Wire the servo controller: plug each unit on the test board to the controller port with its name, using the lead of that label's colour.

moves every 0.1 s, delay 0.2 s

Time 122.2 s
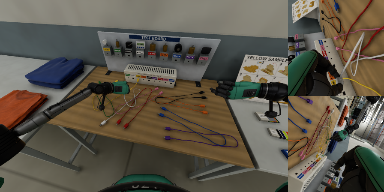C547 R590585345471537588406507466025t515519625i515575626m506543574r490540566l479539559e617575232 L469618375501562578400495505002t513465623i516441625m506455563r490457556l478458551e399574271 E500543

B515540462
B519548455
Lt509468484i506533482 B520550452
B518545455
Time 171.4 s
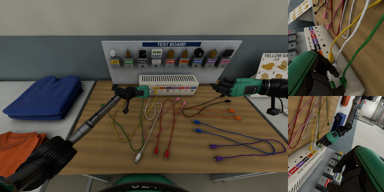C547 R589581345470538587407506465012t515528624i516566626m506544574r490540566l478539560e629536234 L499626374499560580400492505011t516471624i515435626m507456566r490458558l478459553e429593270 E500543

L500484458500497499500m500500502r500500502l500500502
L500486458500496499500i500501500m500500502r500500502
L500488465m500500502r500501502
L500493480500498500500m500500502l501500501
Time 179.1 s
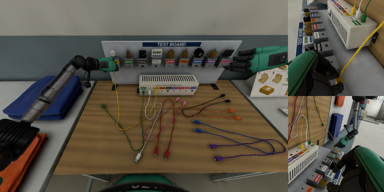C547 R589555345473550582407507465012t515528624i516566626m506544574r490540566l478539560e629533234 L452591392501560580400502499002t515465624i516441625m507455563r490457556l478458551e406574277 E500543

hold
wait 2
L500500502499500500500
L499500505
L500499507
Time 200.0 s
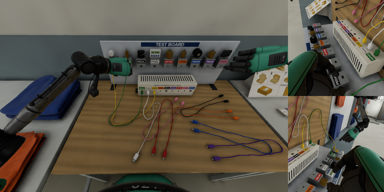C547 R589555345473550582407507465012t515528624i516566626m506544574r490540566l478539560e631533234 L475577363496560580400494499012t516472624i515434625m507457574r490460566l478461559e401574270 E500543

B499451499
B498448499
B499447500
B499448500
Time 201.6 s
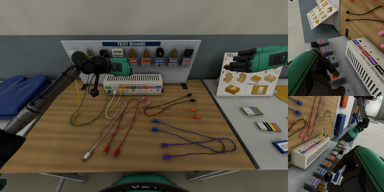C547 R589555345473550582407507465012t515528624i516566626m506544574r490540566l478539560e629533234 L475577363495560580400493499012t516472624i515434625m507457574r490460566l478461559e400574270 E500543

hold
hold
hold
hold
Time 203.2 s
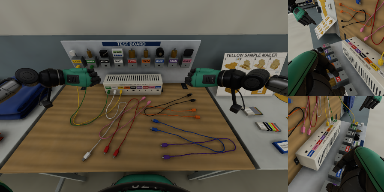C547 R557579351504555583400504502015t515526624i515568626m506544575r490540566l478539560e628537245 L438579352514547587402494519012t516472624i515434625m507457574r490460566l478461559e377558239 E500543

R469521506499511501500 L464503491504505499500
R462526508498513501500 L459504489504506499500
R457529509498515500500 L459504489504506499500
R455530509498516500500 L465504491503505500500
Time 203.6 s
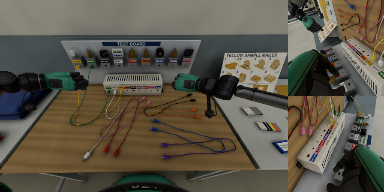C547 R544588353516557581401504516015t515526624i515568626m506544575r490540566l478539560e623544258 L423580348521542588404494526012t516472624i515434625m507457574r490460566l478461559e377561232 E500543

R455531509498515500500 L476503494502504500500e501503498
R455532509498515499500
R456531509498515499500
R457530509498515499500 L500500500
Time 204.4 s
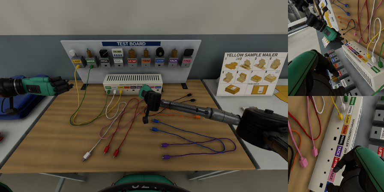C547 R508615360547562563417507556015t515526624i515568626m506544575r490540566l478539560e584572286 L409581344528537588406493533012t516472624i515434625m507457574r490460566l478461559e379566229 E500543

R500523500
R501511500
R500502500
hold
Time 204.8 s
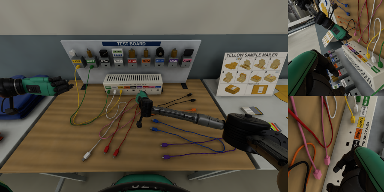C547 R505627360550563560420507559015t515526624i515568626m506544575r490540566l478539560e577578285 L408581344528538588406493533012t516472624i515434625m507457574r490460566l478461559e379566229 E500543

hold
R502506503501499500500
R504513506e499500500
R504516506501499499500
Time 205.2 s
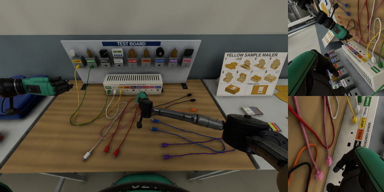C547 R505628361549562561419507558015t515526624i515568626m506544575r490540566l478539560e577578285 L409581344528537588406493533012t516472624i515434625m507457574r490460566l478461559e379566229 E500543

R503515505
R503516503
R502514503
R501508502
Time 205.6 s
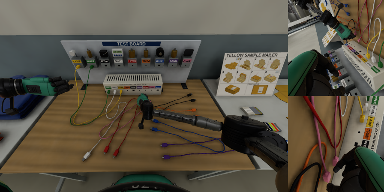C547 R507635363549561562419507558015t515526624i515568626m506544575r490540566l478539560e576579285 L409581344528538588406493533012t516472624i515434625m507457574r490460566l478461559e379566229 E500543

hold
hold
Rt500503500i500496500
Rt500505500i501494500
Ri501493500
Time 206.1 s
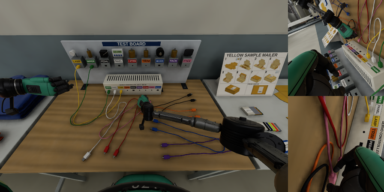C547 R507638364549561562419507558015t515526624i515568626m506544575r490540566l478539560e575580284 L409581344528537588406493533012t516472624i515434625m507457574r490460566l478461559e379566229 E500543

Rt500504500
Rt499500500i500497499
Rt500508498i501491497m500500498r500500499l500500499
Rt501513496i502486495m500500497r500500497l501500497
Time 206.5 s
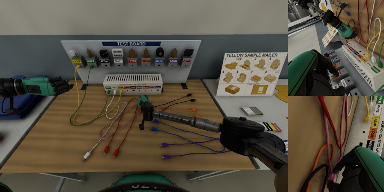C547 R507638364549561562419507558006t515531624i516561626m506544574r490540566l478539560e575580284 L409581344528537588406493533012t516472624i515434625m507457574r490460566l478461559e379566229 E500543

Rt501510497i501490497m500500497
Rm500500497r500500497l501501497
R500499500m500500497r500500497
R500494500m500500497r500500497l500500498
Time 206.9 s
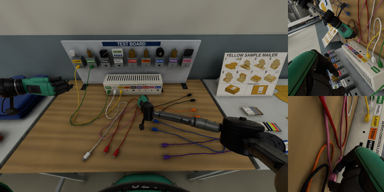C547 R507638364549561562419507558004t515532624i516559625m506544571r490540563l479540557e575580284 L409581344528537588406493533012t516472624i515434625m507457574r490460566l478461559e379566229 E500543

R500487500m500500497r500500497l500500498
R501482500
R501481500m500500497r500501497l500501498
R500481500
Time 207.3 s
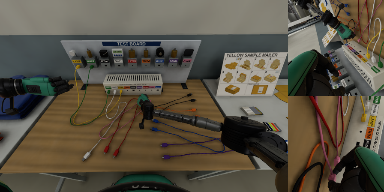C547 R507635364549561562419507558004t515532624i516559625m506544568r490540560l479540554e576579284 L409581344528537588406493533012t516472624i515434625m507457574r490460566l478461559e379566229 E500543

R500483500m500500497l500501498
R500490500t502509498m500500497r499501499
hold
R500499500
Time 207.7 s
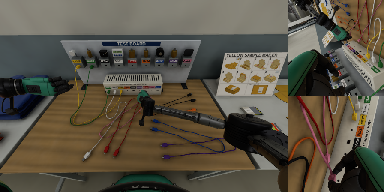C547 R507627364549561562418507558004t515532624i516559625m506545565r490541557l478541552e578577285 L409581344528537588406493533012t516472624i515434625m507457574r490460566l478461559e379566229 E500543

Rm500501499r500501499
hold
Rt500508498i501492498r500502499
R504494497500501500500t501515495i502486495m500499501r500501500e506495501
R512485490500502500500t502524491i504477490
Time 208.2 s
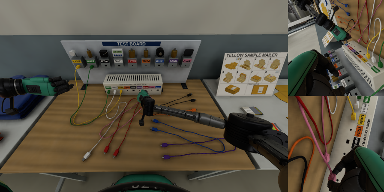C547 R507627364549561562419507558005t515532624i516559625m507545562r490542556l478542551e578577285 L409581344528537588406493533012t516472624i515434625m507457574r490460566l478461559e379566229 E500543

R520479486500502500500t503527489i505473487
R525478485500503500500t504528488i505471486
R530482488500503500500t506530486i504468483m500501500
R535489493500503500500t507531485i506467482
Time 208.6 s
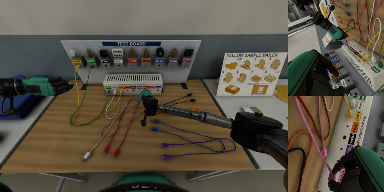C547 R512621360550561561420507559002t514534623i518559625m507544563r490543556l478542551e584574284 L409581344528537588406493533012t516472624i515434625m507457574r490460566l478461559e379566229 E500543

R538495498500503499500
R538499502500503499500e524489488
R537500508500503500500e520488490
R534500515501504500500e515490492
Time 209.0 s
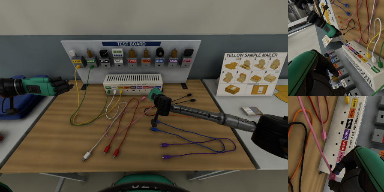C547 R526616357553561559422507562002t514534623i516559625m507545563r490543556l478542551e596571279 L409581344529537588406493533012t516472624i515434625m507457574r490460566l478461559e379566229 E500543

R530500522501504500500
R523500529500503500500
R518500534500503499500
R514500537500503499500
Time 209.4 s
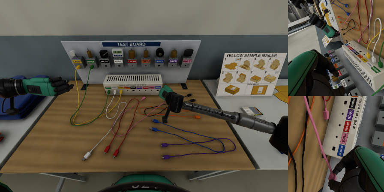C547 R541616363556560557426506566003t515534623i516559625m507545563r490543556l478542551e603567276 L408582344528537588406493533012t516472624i515434625m507457574r490460566l478461559e379566229 E500543

R510506533500502500500
R508515525501501500500
R505523515501501500500
R502526506
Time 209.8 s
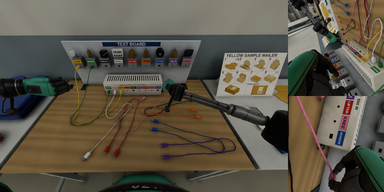C547 R548618378559560554428507570003t515534623i516559625m507545563r490543556l478542551e599567280 L409582344528538588406493533012t516472624i515434625m507457574r490460566l478461559e379566229 E500543

R500524501
R502521501e495505501
R503518503
R503516503
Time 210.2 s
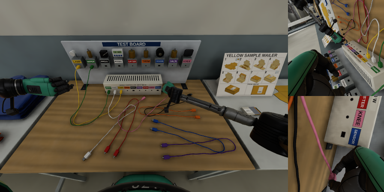C547 R549628382559560554429507570003t515534623i516559625m507545563r490543556l478542551e594571281 L409582344528538588406493533012t516472624i515434625m507457574r490460566l478461559e379566229 E500543

R503515503
R503514503
R503511502
hold
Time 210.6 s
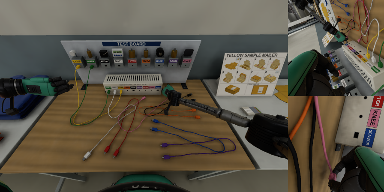C547 R550635383559560554429507570003t515534623i516559625m507545563r490543556l478542551e591573282 L409581344528538588406493533012t516472624i515434625m507457574r490460566l478461559e379566229 E500543

hold
hold
Rt505524490i505474488
Rt502509497i502491497
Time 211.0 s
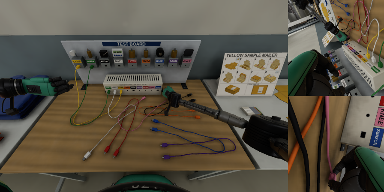C547 R551638384559560554429507570003t515534623i516559625m507545563r490543556l478542551e590574281 L409581344528538588406493533012t516472624i515434625m507457574r490460566l478461559e379566229 E500543

Rt500499500i500501500
hold
Rt499499500i499501500
R500500500t500498500i500502500
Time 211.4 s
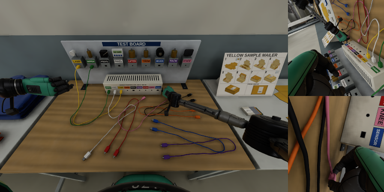C547 R551638384559560554429507570004t515533623i516559625m507545563r490543556l478542551e590574281 L409581344528537588406493533012t516472624i515434625m507457574r490460566l478461559e379566229 E500543

Rt500495500i499505500m500499501r500499501l500499501
Rt500489500i499512499m500500502r500498504l500498504
Rt500489501i499511500m500499504r500499503l500499503
Rm500499508r500499507l501498503
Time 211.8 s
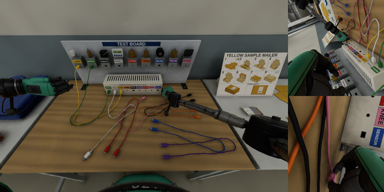C547 R551638384559560554429507570009t514530624i515563626m507545564r490542557l478541552e590574281 L409581344528537588406493533012t516472624i515434625m507457574r490460566l478461559e379566229 E500543

Rm500499508l501498503
hold
Rt501500500r500500502
Rl500500501
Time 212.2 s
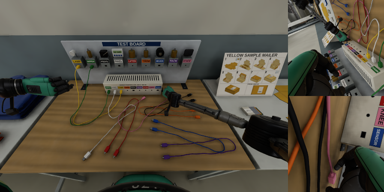C547 R551638384559560554429507570024t514519625i515574626m507544571r490540564l479538556e590574281 L409581344528537588406493533012t516472624i515434625m507457574r490460566l478461559e379566229 E500543

R500499499m500500501r500500501
R499495498l500501501
R498490498
R497484497l500501501
R497481496
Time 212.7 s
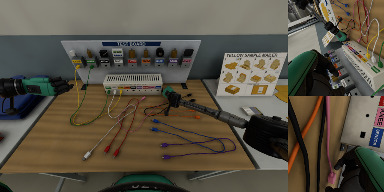C547 R551637383559560554429507570025t515519625i515574626m507544574r490540566l478538558e591574281 L409581344528538588406493533012t516472624i515434625m507457574r490460566l478461559e379566229 E500543

R497482496
R497485496
R498491498499500500500
hold
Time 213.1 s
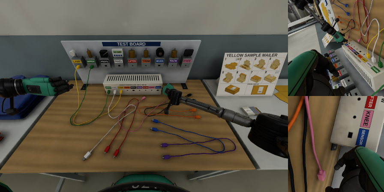C547 R549630382559560554429506570025t515519625i515574626m507544574r490540566l478539559e593571281 L409581344528537588406493533012t516472624i515434625m507457574r490460566l478461559e379566229 E500543

R500499500
hold
R500499498t500504500i501496500
R495494488t500506500i501494500
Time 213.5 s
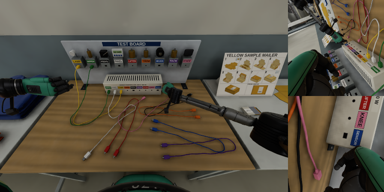C547 R549628381559560554429507570025t515519625i515574626m507544574r490540566l478539559e594570281 L409581344528537588406493533012t516472624i515434625m507457574r490460566l478461559e379566229 E500543

R490488477
R485484467t501511498i501489498m500500499r500500499e512496493
R481482461500501500500t500501500i500499500m499500500r500500501
R475482462
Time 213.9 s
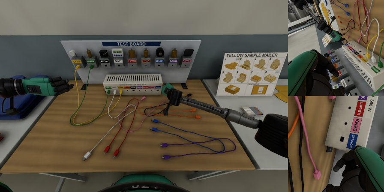C547 R546624375559560554429507570016t515525625i516568626m507544574r490540566l478539559e597570279 L409581344528538588406493533012t516472624i515434625m507457574r490460566l478461559e379566229 E500543

R468484467500501499500i499504501m500500501
R459489476500502499500
R452493485r500500499 L500500500
R450497493e461510519
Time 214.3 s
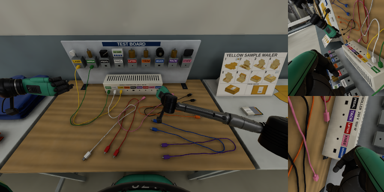C547 R534617360560560554430507571015t515526625i515568626m506544574r490540567l478539559e598571278 L408581344528537588406493533012t516472624i515434625m507457574r490460566l478461559e379566229 E500543

R450499500e457507519
R451499509501501500500e453505518
R454500517
R461502527
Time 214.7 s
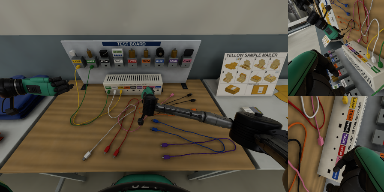C547 R513616357561560553431507572015t515525625i515568626m506543574r490540566l478539559e582575285 L409581344528538588406493533012t516472624i515434625m507457574r490460566l478461559e379566229 E500543

R470504532500500500500
R480512526
R489521516501500500500
R496525507
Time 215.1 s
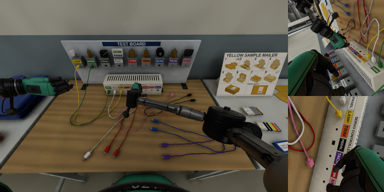C547 R497618368562559552432507573015t515525625i515568626m506544575r490540566l478539559e562575291 L409581344528538588406493533012t516472624i515434625m507457574r490460566l478461559e379566229 E500543

R500523502
R501514500
R501505500
hold
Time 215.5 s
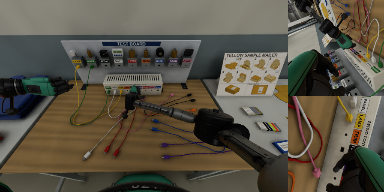C547 R495626371562558552432507573015t515525625i515568626m506544575r490540566l478539559e555577290 L409581344528538588406493533012t516472624i515434625m507457574r490460566l478461559e379566229 E500543

R501500500
R500501500
R501506503499500501500
R502512505498499502500
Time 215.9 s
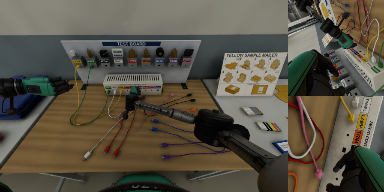C547 R495628371562559552432507573015t515525625i515568626m506544575r490540566l478539559e555577289 L409581344528537588406493533012t516472624i515434625m507457574r490460566l478461559e379566229 E500543

R503515505
R504516504
R503516503
R503514503
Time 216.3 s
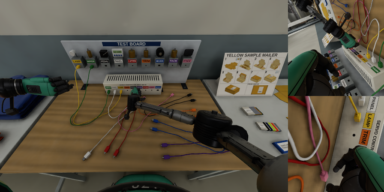C547 R496633373560561552431507572015t515525625i515568626m506544575r490540566l478539559e554578289 L409581344528537588406493533012t516472624i515434625m507457574r490460566l478461559e379566229 E500543

R502508502
hold
hold
Rt500504500i500496500
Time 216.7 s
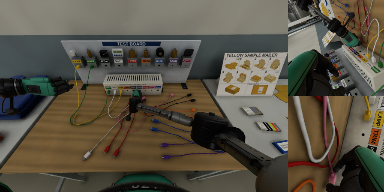C547 R497638374560561552431507572015t515525625i515568626m506544575r490540566l478539559e552579288 L409581344528537588406493533012t516472624i515434625m507457574r490460566l478461559e379566229 E500543

R500500500500499500500t500506500i500494500
Rt500506500i501493500
Rt500503500i500497500
Rt500509498i501490497m500500499r500500499
Rt500502500i500498500m499500500r500500501
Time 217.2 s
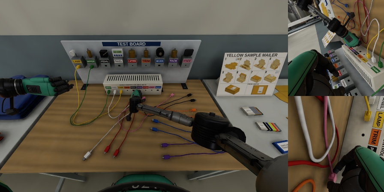C547 R497638375560561552430507571007t515531625i515562626m506544575r490540566l478539559e553579288 L409581344528537588406493533012t516472624i515434625m507457574r490460566l478461559e379566229 E500543

Ri500499500r500500501
Rt500501500
hold
R500499500t500502499i500499499m501500500e500497502
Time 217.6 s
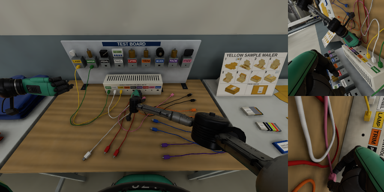C547 R497638374560561552430507571005t515532625i515561626m506543574r490540566l478539559e553579288 L409581344528537588406493533012t516472624i515434625m507457574r490460566l478461559e379566229 E500543

R500494499e503495503
R500488500
R500483500t499503500
R501480500t500505499i501495499r500500499
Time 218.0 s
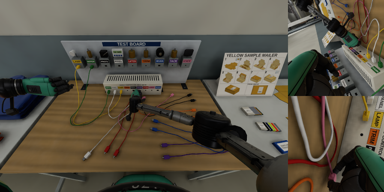C547 R497637374560561553430507571005t515532624i515561625m507544574r490540566l478539559e553579288 L409582344528537588406493533012t516472624i515434625m507457574r490460566l478461559e379566229 E500543

R501480500t501510497i502490497m500500497r500500497l501500498
R500483500t502514495i503485495
R500490500t501511496i501489496m500500497r500500497l501501497
Rt501509498i501490497m500500497r500500497
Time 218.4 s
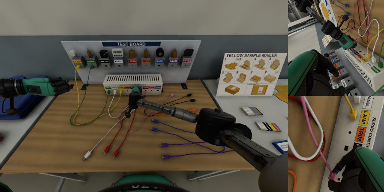C547 R497629374560561553430507571003t515534624i516560625m507544573r490540564l479539558e556577290 L409582344528537588406493533012t516472624i515434625m507457574r490460566l478461559e379566229 E500543

Rt501508498m500500497r500500497l500500498
Rt502511497i502489497m500500497r500500497l500500498
Ri502489496m500500497r500500497l500500498
R503497496500496500500t503522491i504479491m500500497r500501498l500501498
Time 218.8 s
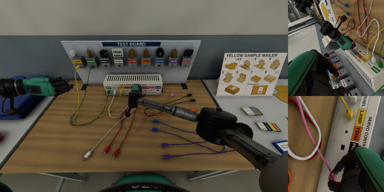C547 R497627374560561552430507572003t515534624i516560625m507544569r490540561l479540555e557576290 L409582344528537588406493533012t516472624i515434625m507457574r490460566l478461559e379566229 E500543

R508495490500490501500t504533484i506469483m500500497r500501498l500501498
R513493485499486502500t505534483i505468482m500500497
R515491482499483502500t506533484i503467482m500501498r499501498l500501498
R515489481499481502500m500501498
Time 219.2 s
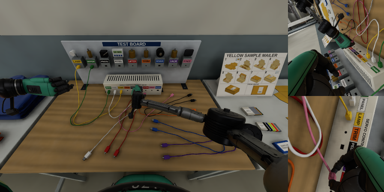C547 R499626372554561558424506564001t513535623i518559625m507544565r491541558l479541553e563576290 L409582344529537588406493533012t516472624i515434625m507457574r490460566l478461559e380566229 E500543

R516489481499481502500t508533484e547486491
R516489482499481502500r500501499e545483490
R516490482499481503500e542482488
R516490482500481503500e539480486
